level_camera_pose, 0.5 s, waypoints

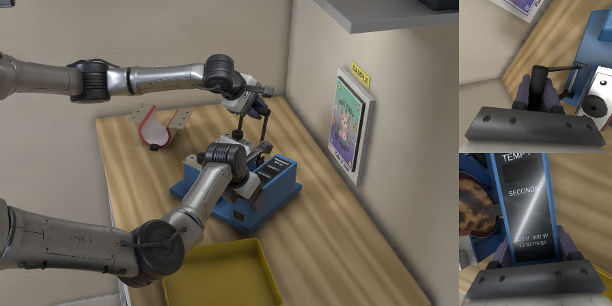R 57 914 1175, 30 88 38, 79 0 -62, 65. L 87 822 1430, 58 75 31, -48 63 -61, 22. Camera 1003, 1 56 83, 100 -2 0
R514729544530588538579500438065 L522706608558575531452563439022

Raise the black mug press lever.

R515729543530588538579500438055 L531713619558574533453564439000
